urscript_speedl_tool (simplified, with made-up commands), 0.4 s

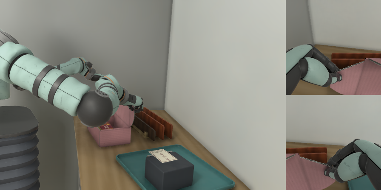R -17 349 1124, -3 71 71, 100 0 4, 0, tips 12 33 104, 18 43 104, 4 45 106. L -141 347 1395, 51 71 -49, -69 1 -72, 0, tips 11 -34 104, 15 -43 105, 3 -46 105. Base. Camera 1371, 1 25 97, 100 -5 0

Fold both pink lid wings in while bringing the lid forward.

right: speedl(in_tool([0.003, -0.089, 0.004, -0.54, 0.03, 0.49]), a=5)
right: rq_move(255)
right: set_thumb([0.000, 0.000, 0.000])
right: set_index([0.000, 0.000, 0.000])
right: set_middle([0.000, 0.000, 0.000])
left: speedl(in_tool([0.001, 0.090, 0.005, 0.55, 0.02, -0.51]), a=5)
left: rq_move(255)
left: set_thumb([0.000, 0.000, 0.000])
left: set_index([0.000, 0.000, 0.000])
left: set_middle([0.000, 0.000, 0.000])
set_base([0.000, 0.000, 0.000])
